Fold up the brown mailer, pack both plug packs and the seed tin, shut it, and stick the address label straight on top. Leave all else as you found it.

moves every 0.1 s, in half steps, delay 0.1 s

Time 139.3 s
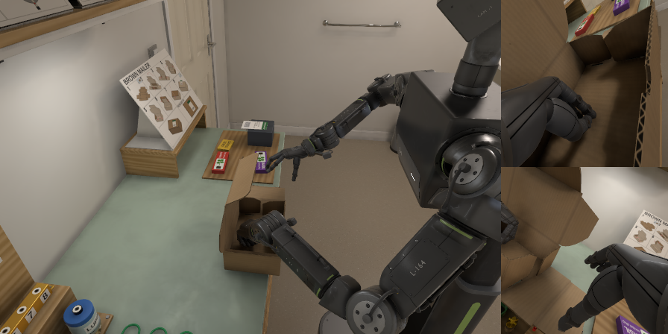C535 R525666477460587472410457496081t513490603i517589604m503590605r490590602l477587586e621614530 L501688419506599514561508421000t512463599i520459605m503463602r490460601l477456592e559648337

R499500498l500501499e544564460
Re541566455
Re540568448
Re538570440
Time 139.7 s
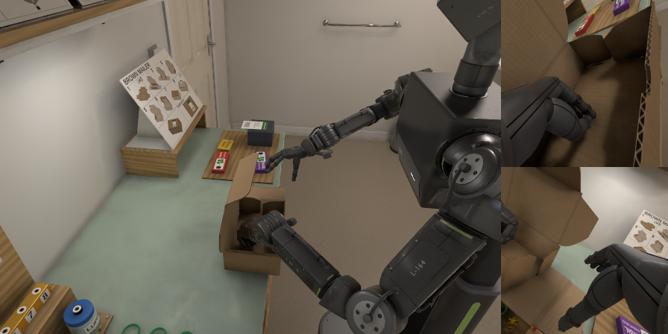C535 R525666477460587472410457496081t513490603i517589604m503590605r490590602l477585587e627622525 L501688419506599514561508421000t512463599i520459605m503463603r490460601l477456592e559648337

Re537574430 Li499501500
Re534580416
Re528584401
Re520588382 Li500502499
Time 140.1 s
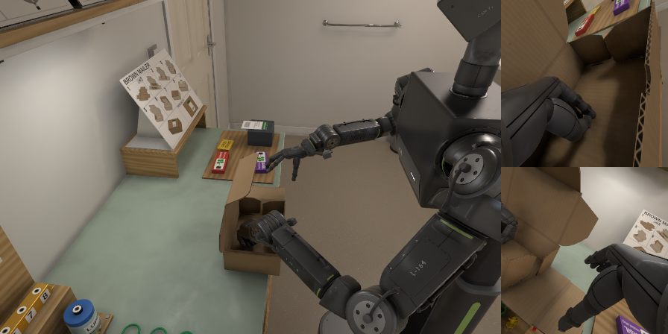C535 R525666477460587472410457497081t513490603i517589604m503590605r490590602l477585587e633635514 L501688419506599514561508421000t512463599i519459605m503462603r490460601l477456592e559648337

R499500498e508590364
Re492586347
Re474578336
Re473552371
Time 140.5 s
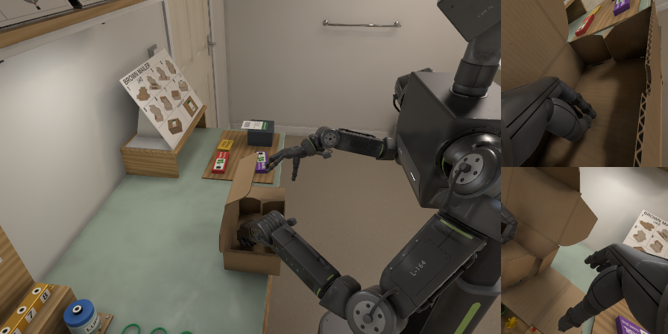C535 R525666477460587472410457496081t513490603i517589604m503590605r490590602l477585587e636650492 L501688419506599514561508421000t512463599i520459605m503463603r490460601l477456592e559648337

R500500496
Li499502500
hold
Li499503499
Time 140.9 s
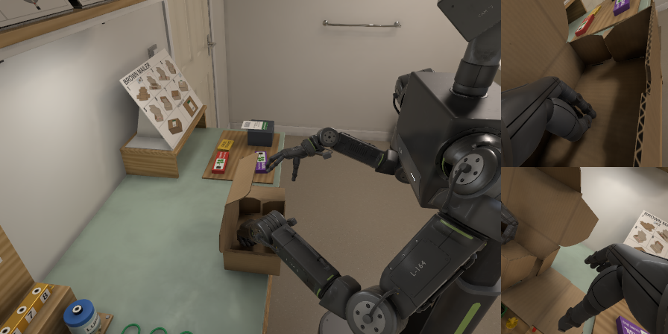C535 R525666477460587472410457496081t513490603i517589604m503590605r490590602l477585587e632657475 L501688419506599514561508421000t512463599i520459605m503462603r490460601l477456592e559648337

hold
R505500497495502496500t500509501i500496501m500494500r500494500l500495502 Lt498502500
R521502493484504491500i500490501e519492510 L506516494
R537504489472506486500t500508501i500495501m500494501r500494500e534486516 L511516494
R545504487465508482500t500504500i500499499m500494500r500494500 L512516493
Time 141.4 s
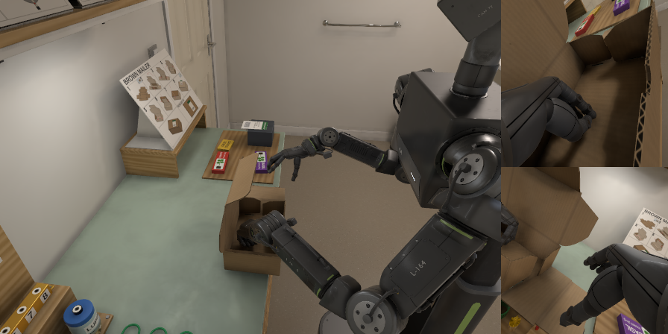C535 R527666476462587468408460500073t513497604i517581606m503585605r490585602l478578590e635656476 L501688419505599514561508421000t512463599i520459605m503462603r490459601l477456592e559648337

R549504485462508480500i500499499m500495500l499502499 L515516494i499502499
R549504485462508480500t500507501i500498500m500499500 L515516494t498502501
R549504485462508480500t499500500i500498500m500499500 L516518496
R547504486462508480500t500499500m500499500e539482504 L514518497t499501501
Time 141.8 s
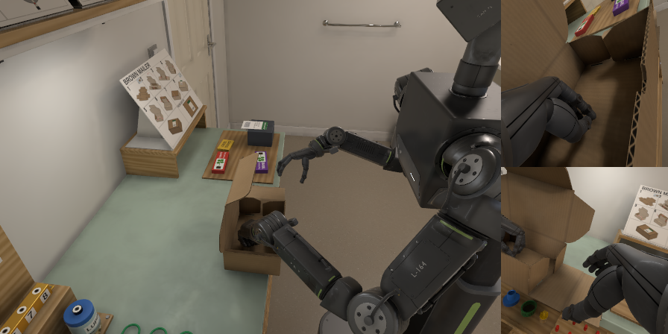C535 R534667473469582453405471511066t513501605i517580605m503580605r490580602l478577591e640654476 L502688419505599514561508421000t511465599i519460604m502460604r489458602l477456592e560648336

R547508486461508483500e543476513
R543514488461510487500 Lt499500500m499498502
R542526486461512496500
R538538482463512504500e548478471
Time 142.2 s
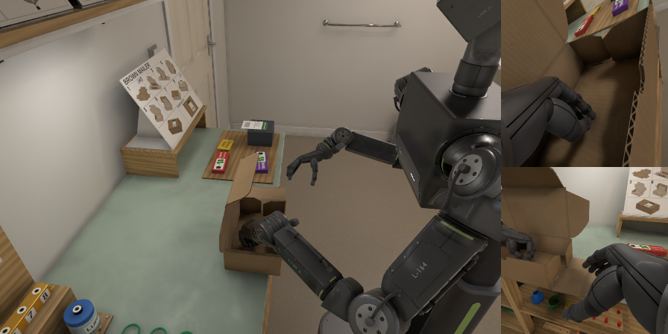C535 R542668470475572436403485522066t513501605i517579605m503579605r490580602l477577591e647651476 L503688419505599514561508421000t510465600i519461604m502460603r490458602l477456592e560648336

R536548478464514513500e550474475
R534556479466518516500e544476476
R530560484466520516500e530484468 Lt500500501m500499502
R525562491466522516500e513496461
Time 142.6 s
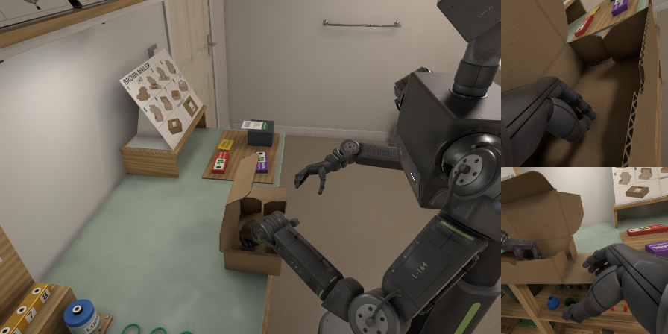C535 R549675467465554424406486533066t513500605i517579605m503579605r490579602l477577591e655647471 L503688419505599514561508421000t510465600i519461604m502459603r490458602l477456592e560648336

R517562502466522516500e496506459 Lt499499501
R507562517466524514500e480516463
R499560528468526513500e468524470
R493560533468528513500e460526476
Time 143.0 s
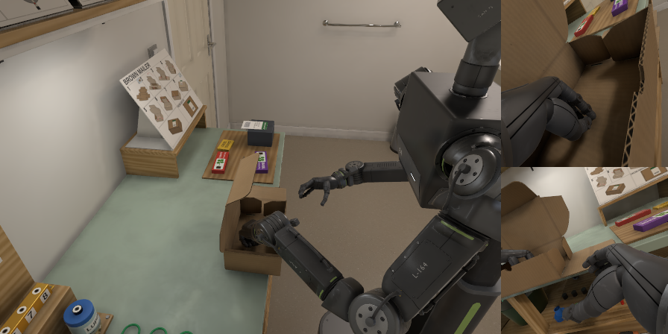C535 R551685466450534420413486548066t513500605i517579605m503579605r490579602l477577591e656647464 L503688419505599514561508421000t510464601i519460604m502460603r490458602l477456592e560648336

R492552532472524511500e462524484
R494532519483516507500e475516491
R498514508
hold
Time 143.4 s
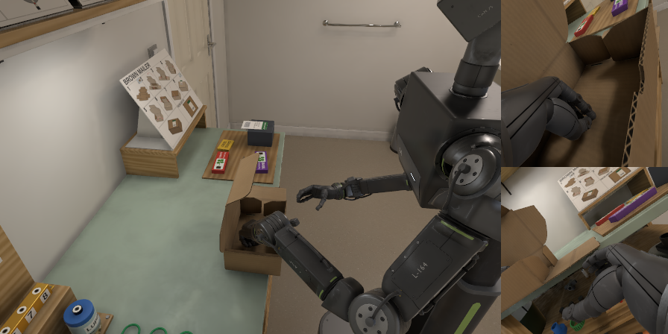C535 R550694472437516424422489562066t513500605i517579605m503579605r490579602l477577591e649652461 L503688419505599514561508421000t510464601i519460604m502460603r490458602l477456592e560648336

hold
hold
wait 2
R502500504
hold
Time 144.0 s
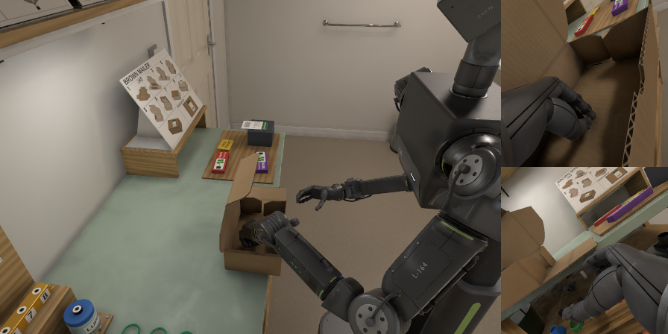C535 R550694472437516424423490563066t513500605i517579605m503579605r490579602l477577591e649652461 L503688419505599514561508421000t510464601i519460604m502460603r490458602l477456592e560648336

Lt500500499
hold
hold
hold
R478510505494508501500 L505518497m499498502
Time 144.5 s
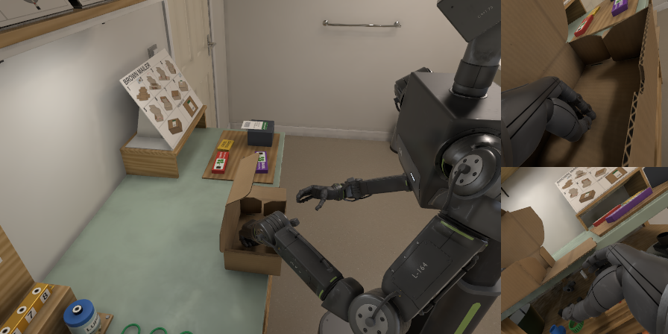C535 R550694472437516424423490563066t513500605i517579605m503579605r490579602l477577591e649652461 L503688419505599514561508421000t510465600i519460604m502460603r490458602l477456592e560648336

R454520512490514503500 L502518499
R428518514490512503500
R421506514 L501516497
R442476511503500501500 Lt499500500
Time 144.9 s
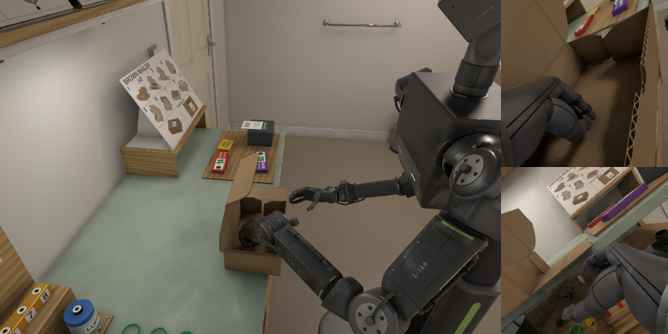C535 R539697475432511428427492568066t513500605i517579605m503579605r490579602l477577591e640656460 L503688419505599514561508421000t510465600i519460604m502461603r490459601l477456592e560648336

R472450511511498503500 L503516496
R493436508522494506500
R499436507532490512500e526486536
R497444504537488514500e521486548
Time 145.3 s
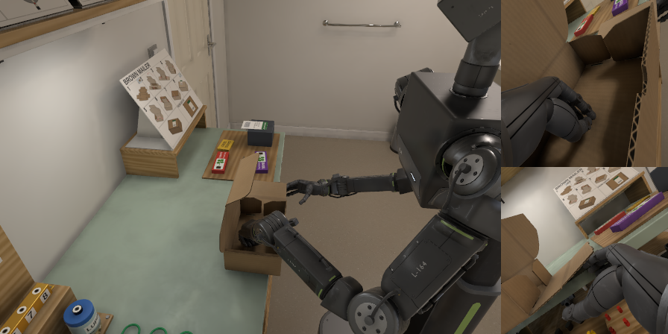C535 R536687477434517427425482564066t513500605i517579605m503579605r490579602l477577591e642655464 L502688419505599514561508421000t510465600i519461604m502461603r490459601l477456592e560648336

R494454501540486515500e513490545 Lm499497503
R491460500541486516500i501500500e507490546
R490462499541486516500e503492544
R489464497541486516500 Lm499496503
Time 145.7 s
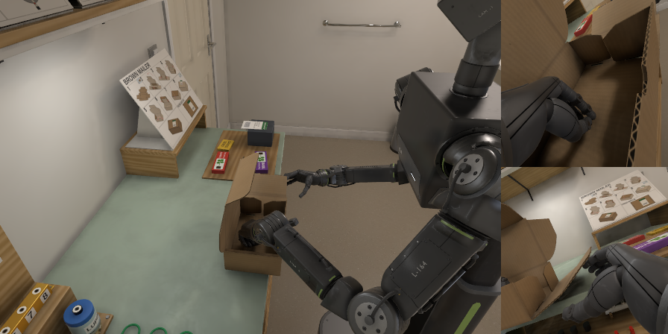C535 R535680477438529427423460550066t513500605i517578606m503579605r490579602l477577591e644653473 L502688419505599514561508421000t510465600i519461604m502461603r490459601l477456592e560648336

R486466496540486515500
R483470493541484516500
R480474493543484515500i501501499
R479476491543486515500i501502499
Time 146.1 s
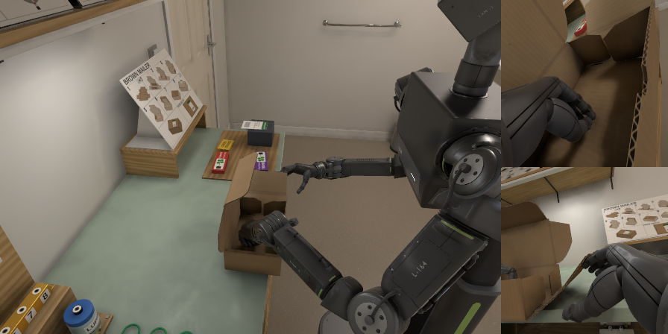C535 R533676476441540430424445533065t513500605i517578606m503579605r490579602l477577591e643653476 L502688419505599514561508421000t510465600i519461604m502461603r490459601l477456592e560648336

R478476489542486514500
R476476490540486515500 Lm498496504
R475476488540486515500i501502500 Lt500501500
R475476488540486515500e480496534
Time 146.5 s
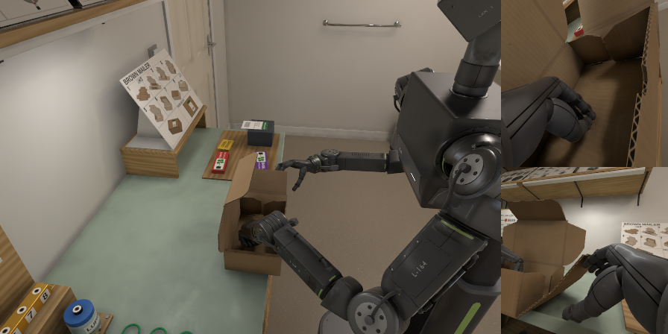C535 R529671475442553438428431508066t513500605i518578605m503579605r490579602l477577591e639653482 L502688419505599514561508421000t510466600i519461604m502461603r490460601l477456592e560648336

R474478487542486514500
R475478484543486515500
R474480482543486515500
R474480482540486515500i500501501 L504516495
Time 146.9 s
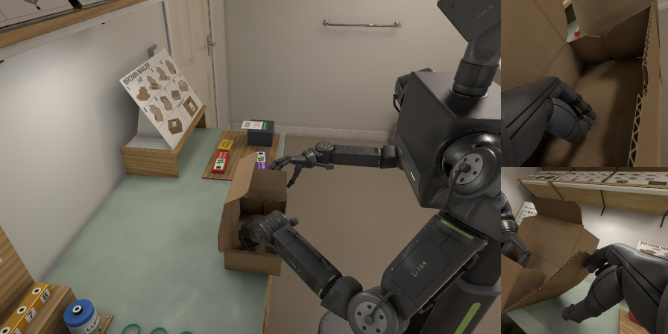C535 R524668473442562448435426484066t513500605i518579605m503579605r490579602l477577591e635652488 L502688419506599514561508421000t511466600i519461604m502462603r490460601l477456592e560648336

R474480482540484515500
R475480479542484514500
R473480476543486515500
R472484470543486515500
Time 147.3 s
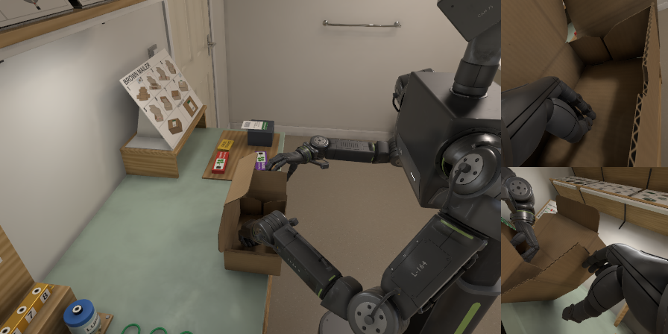C535 R520665470441568457443427462066t513500605i518579606m503579605r490579602l477577591e631652492 L502688419506599514561508421000t511466600i519461604m502462603r490460601l477456592e560648336

R473484463540486515500i500501499
R473484458540486515500
R473486455540486515500
R471492452534488513500
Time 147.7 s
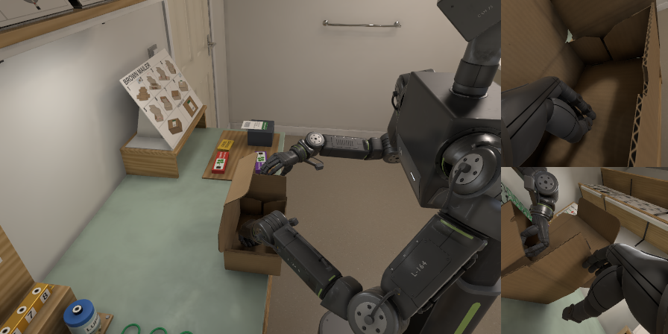C535 R514663464437572471455436438066t513500605i518578605m503579605r490579602l477577591e624651497 L502688419506599514561508421000t511466600i519461604m502462603r490460601l477456592e560648336

R472504449528490510500i500502500
R476522444517494507500 Lm498495504
R479540441508496502500
R478548439506494499500
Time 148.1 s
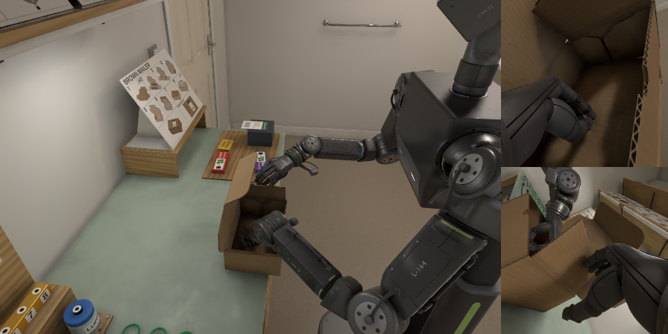C535 R510665456434572477461442428066t513500605i517579605m503579605r490579602l477577591e619652496 L502688419506599514561508421000t511466600i519461604m503462603r490460601l477456592e560648336

R476546443507492496500i501500500
R481532460507494496500
R490516478
Ri501499500
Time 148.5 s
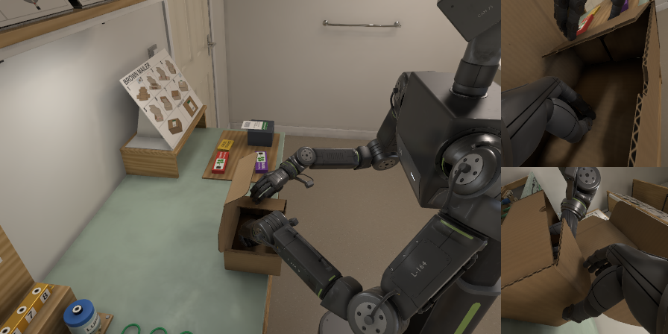C535 R507672447436574478463445425067t513500605i517580605m503579605r490579602l477578591e613655491 L502688419506599514561508421000t511466600i519461604m502462603r490460601l477456592e560648336

hold
hold
R491506500503498501500t500502500i501496500m500497500r500496500l500497501
R486510503507496501500t500508500i501491500m500491500r500491500l500492501
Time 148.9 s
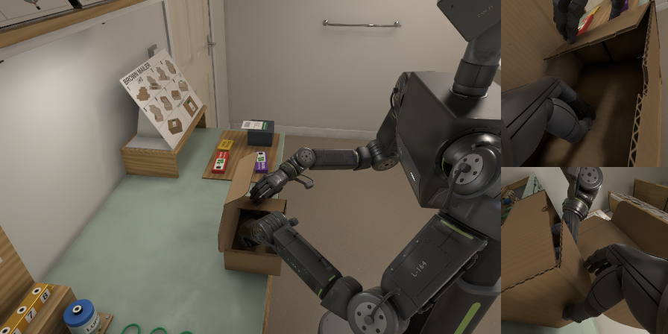C535 R506672447436574478463445425066t513501605i517579605m503578605r490579602l477577591e613655491 L502688419506599514561508421000t511466600i519461604m502462603r490460601l477456592e560648336

R488514502509492500500t500512500i500486500m500488500r500487500l500488501
R495514503511488496500t500511500i500486500m500488500r500487500l499491499
R501516502515486494500t500497500i500498500m500488500r500488500
R503518501519484492500t501500500i500499500m500494500r500496500l499501499
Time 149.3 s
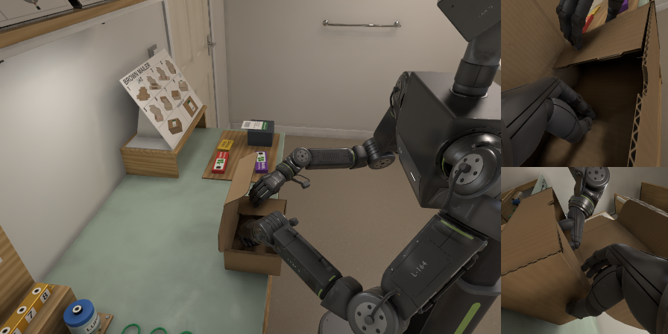C535 R505674448439576478467451419047t512508605i518570605m503564605r490563602l477564592e609654493 L502688419506599514561508421000t511466600i519461604m502462603r490460601l477456592e560648336

R504522498523486492500t501507500i500497500m500502500
R504524498528486489500i500496500m501502499r500502500 Lt499499500
R504524500533486489500
R504526500534486488500t501506499i500493500m500495499r500497500l500496500
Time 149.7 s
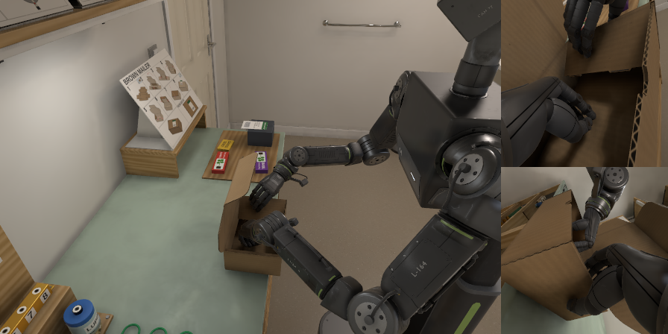C535 R506678448444581484472464411043t512512605i517569605m503566605r490563602l476566592e606652495 L502688419506599514561508421000t511466600i519461604m502462603r490460601l477456592e560648336

R503526501535486490500m500494500
R503524501535486490500t501504500i500493500m500494500r500496500l500496500
R504520503528486494500t501504500i500494500m500495500r500497500l500497500
R503514505520486496500t500507499i500494499r500497500l500496500
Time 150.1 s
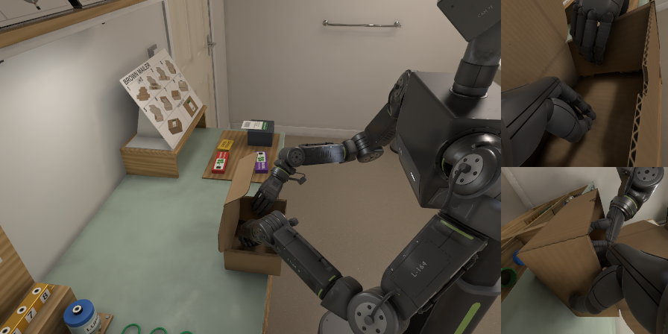C535 R507682449449586498479485404034t513516604i517564605m503562605r490559602l476561592e601651497 L502688419506599514561508421000t511466600i519461604m502462603r490460601l477456592e560648336

R504510507512488498500t500508498i500494499m500496499r500497500
R503506505508490498500t500509498i500493499m500495499r500496500l501496500
R502504504i500493499
R502502504t501508499i500493499m500495500r500499500
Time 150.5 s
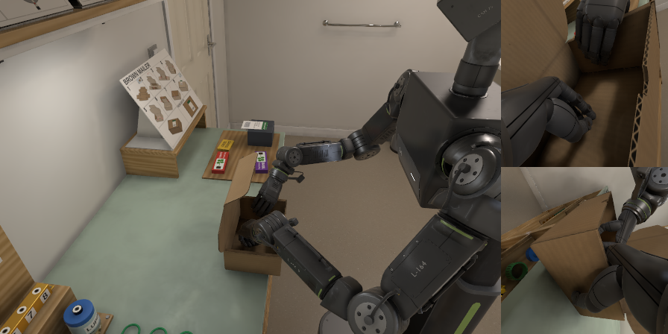C535 R507684450451587501486493401023t512523603i517559605m503558604r490556602l477556592e598649499 L502688419506599514561508421000t511466600i519461604m502462603r490460601l477456592e560648336

Rt502509498i500492498m501494499r500498499l500498500 Lt500500499
Rt502510498i500491498
Rt502511497i500489498m501493498l500498500
Rt502512497i500489498m500493498
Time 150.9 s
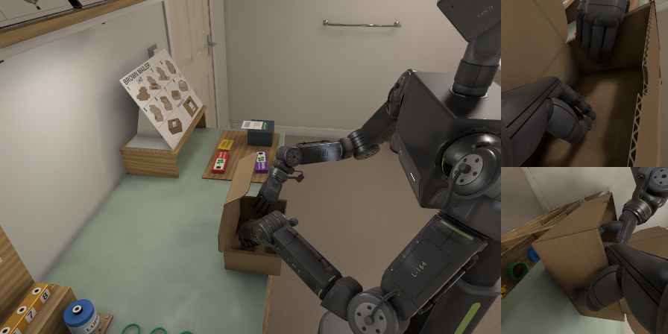C535 R507684450451587501486493401021t513524603i517559605m503557605r489555602l477555592e598649499 L502688419506599514561508421000t511466600i519461604m502462603r490460601l477456592e560648336

Rt502514496i500489498m500492498
Rt502515495i500488497l500499500
hold
Rt502516495r500498500
Rt502518494i500486496m501491497
Rt502519493
R500504504t503520493i500485496r500497499
Rt503521492i500485495 Lt499499501
R501504506t503522491i500484495m500490496r501496499
hold
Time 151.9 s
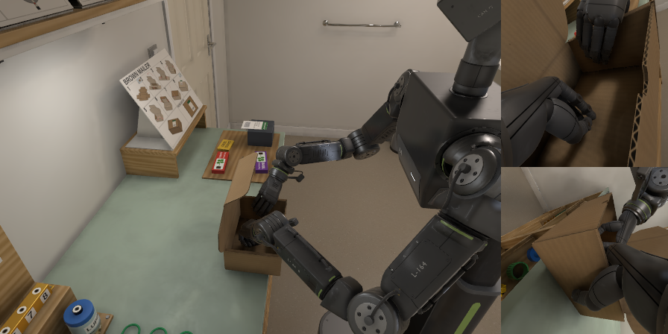C535 R507684450451587501486493401020t513525603i517558605m503557605r489555602l477553592e598649500 L502688419506599514561508421000t511466600i519461604m502461603r490460601l477456592e560648337

R501504506t503523490i500483494m500489496
R502504508
Rt503525490i501481494m501488496
hold
